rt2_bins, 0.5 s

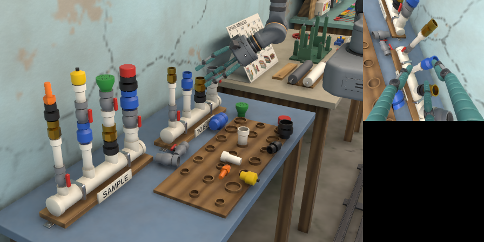R 612 -41 998, 72 37 -59, 50 32 81, 64. Base. Camera -55 1245 1504, 46 -78 -43, -86 -51 0

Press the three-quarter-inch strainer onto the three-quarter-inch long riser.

0 121 130 141 72 168 141 122 128 128 128
